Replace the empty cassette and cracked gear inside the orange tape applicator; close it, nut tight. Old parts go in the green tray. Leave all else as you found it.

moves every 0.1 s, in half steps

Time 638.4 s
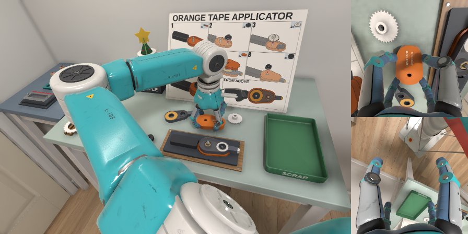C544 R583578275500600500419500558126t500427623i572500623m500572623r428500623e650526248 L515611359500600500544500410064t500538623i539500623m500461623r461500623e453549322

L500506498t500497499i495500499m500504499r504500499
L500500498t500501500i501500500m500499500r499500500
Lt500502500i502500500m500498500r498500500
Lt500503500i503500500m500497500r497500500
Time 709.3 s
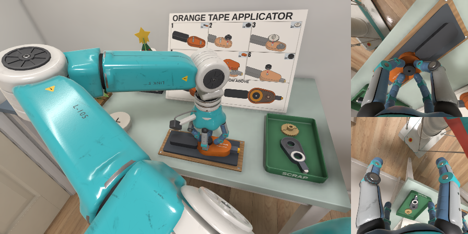C544 R583578275500600500419500558126t500427623i572500623m500572623r428500623e650526247 L512604334500600500402500521027t500520624i521500623m500479624r479500624e444535312

L500498498500434500500t500495500i494500500m500506500r506500500
L500498498t500496498i495500498m500506498r506500498
L500498498500496500500t500492495i489500494m500512494r512500494
Lt500487493i482500490m500518490r518500490
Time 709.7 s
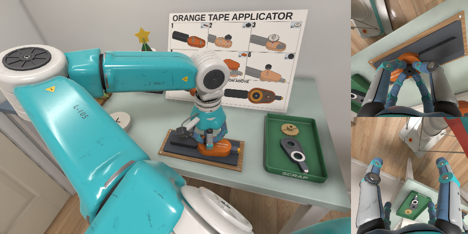C544 R583578275500600500419500558126t500427623i572500623m500572623r428500623e650526248 L512604334500600500400500501021t500517623i517500623m500482623r483500623e444535312

Lt500490495i487500493m500513493r513500493
L500496498500508500500t500489495i485500493m500515493r514500493
L500496498500544500500i485500492m500515492
L500496500500584500500r515500492
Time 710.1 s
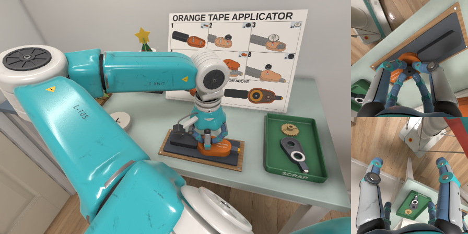C544 R583578275500600500419500558126t500427623i572500623m500572623r428500623e650526248 L512604334500600500401500515020t500516623i517500622m500483622r483500622e444535312

L500496500500604500500
L500496498500608500500
L500496498500608500500
L500496498498608500500
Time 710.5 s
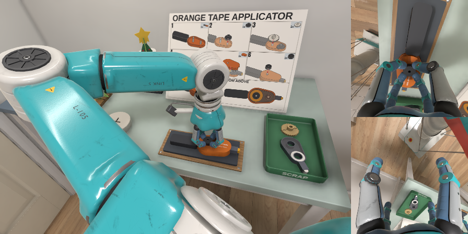C544 R583578275500600500419500558126t500427623i572500623m500572623r428500623e650526248 L512604334500600500448500585020t500517623i517500622m500483622r483500622e444535312

L500496498498608500500
L500496498500608500500
L500496498500608500500
L500496498500608500500
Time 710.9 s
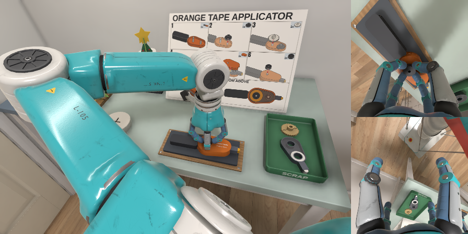C544 R583578275500600500419500558126t500427623i572500623m500572623r428500623e650526248 L512604334500600500525500597020t500517623i517500622m500483622r483500622e444536312

L500496498500606500500
L500496498500608500500
L500498498500608500500
L500498498500608500500
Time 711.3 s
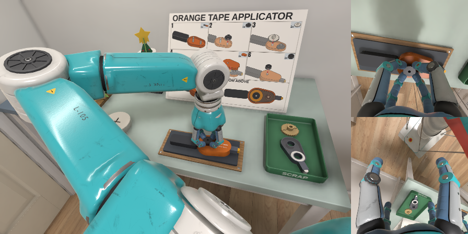C544 R583578275500600500419500558126t500427623i572500623m500572623r428500623e650526248 L512604334500600500587500550020t500516623i517500622m500483622r483500622e444536312

L500498498500608500500
L500496498500610500500
L500498498500608500500
L498498498500604500500
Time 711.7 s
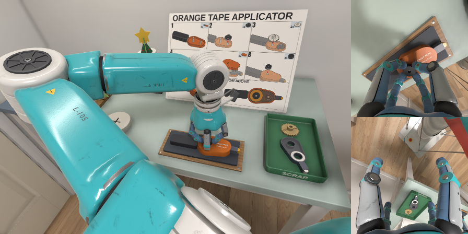C544 R583578275500600500419500558126t500427623i572500623m500572623r428500623e650526248 L512604334500600500596500472020t500516623i517500622m500483622r483500622e444536312

L498498498498592500500
L500498498498578502500
L500498500500572500500t500487494i482501491m501518491r516501492
L500498498500572500500t500486493i480501489m501520489r519501490
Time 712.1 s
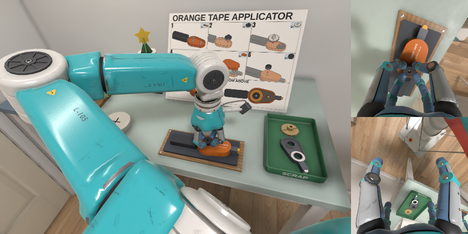C544 R583578275500600500419500558126t500427623i572500623m500572623r428500623e650526248 L512604334500600500565500424020t500516623i517500622m500483622r483500622e444537312

L500498498500572500500t500484491i478501487m501522487r521501488
L500498500500572500500i478501487m501522487r521501488
L500498498500572500500i479501488m501522487r521501488
L500498498500572500500i479501488m501522487r521501488
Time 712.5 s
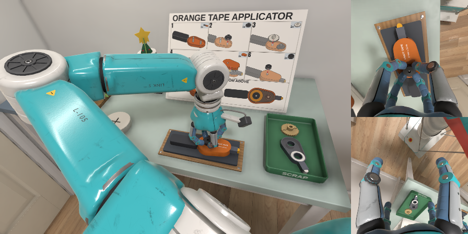C544 R583578275500600500419500558126t500427623i572500623m500572623r428500623e650526248 L512604334500600500525500403020t500516622i517500622m500483622r483500622e444537312

L500498500500572500500
L498498500500568500500
L498498500500542500500t500485492i479501488m501524486r521501488
L500498500500516500500
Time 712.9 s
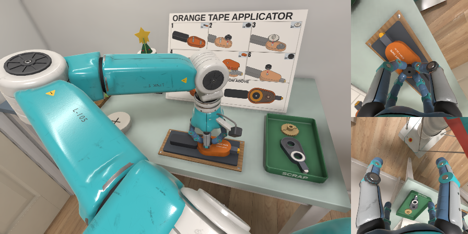C544 R583578275500600500419500558126t500427623i572500623m500572623r428500623e650526248 L512604334500600500481500402019t500516622i516500622m500483622r484500622e444537312

Li479501488m501522487r521501488
hold
Lt500488494i484501492m501517491r516501492
Lt500496499i494500498m500506498r506500498
Lt500501500i501500500m500499500r499500500
Lt500502500i502500500m500498500r498500500
Lt500503499i503500499m500497499r497500499
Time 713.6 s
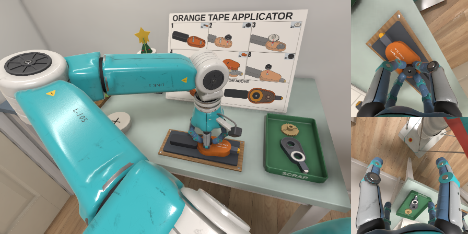C544 R583578275500600500419500558126t500427623i572500623m500572623r428500623e650526248 L512604334500600500481500402023t500518623i518500623m500482623r482500623e444537312

Lt500504500i504500500m500496500r496500500
Lt500505500i505500500m500495500r495500500
Li504500501m500496501
Li503500501
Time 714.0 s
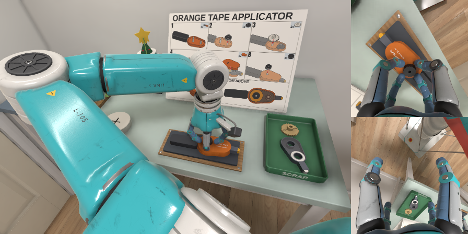C544 R583578275500600500419500558126t500427623i572500623m500572623r428500623e650526248 L512604334500600500480500402033t500523623i523500622m500477622r477500623e444537312

Lr499500501
L500494498t500505500i505500500m500495500r495500500
L500482498t500513500i513500500m500487500r487500500
L500464498t500513500i513500500m500487500r487500500
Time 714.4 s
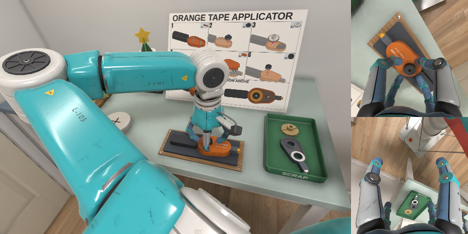C544 R583578275500600500419500558126t500427623i572500623m500572623r428500623e650526248 L512602334500600500480500402049t500532623i531500623m500469623r469500623e444536312

L498444500500498500500
L500428500500494500500
L500412500500486500500
L500402498500478500500
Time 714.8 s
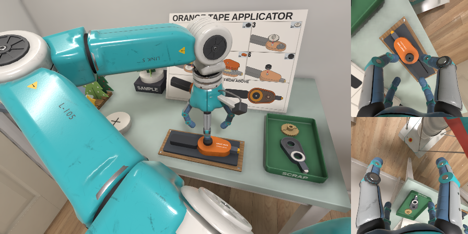C544 R583578275500600500419500558126t500427623i572500623m500572623r428500623e650526248 L512586334500600500488500401062t500538623i537500623m500463623r463500623e444530309

L500396498500472500500
L500404498500474500500
L500428498500480500500
L498454498500488500500
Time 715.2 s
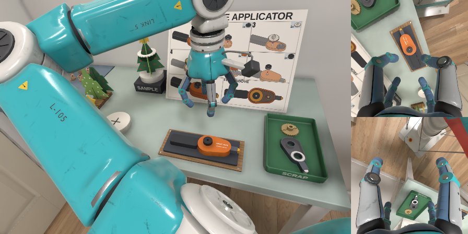C544 R583578275500600500419500558126t500427623i572500623m500572623r428500623e650526248 L512569334500600500505500400062t500538623i538500623m500462623r462500623e444527309

L498476500500494500500
hold
hold
L500498498
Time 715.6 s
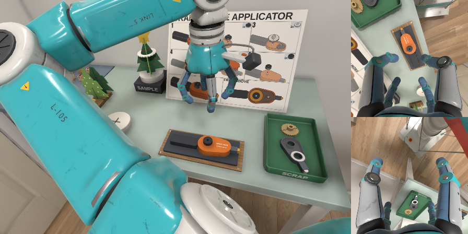C544 R583578275500600500419500558126t500427623i572500623m500572623r428500623e650526248 L512567334500600500506500400062t500538623i538500623m500462623r462500623e445528310

hold
hold
hold
hold
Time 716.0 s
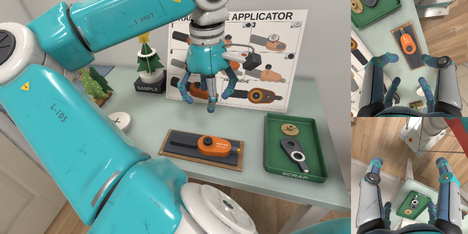C544 R583578275500600500419500558126t500427623i572500623m500572623r428500623e650526248 L512567334500600500506500400062t500538623i538500623m500462623r462500623e445528310

hold
hold
hold
hold
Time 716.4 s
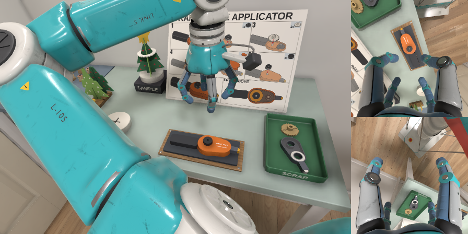C544 R583578275500600500419500558126t500427623i572500623m500572623r428500623e650526248 L512567334500600500506500400062t500538623i538500623m500462623r462500623e445528310

done
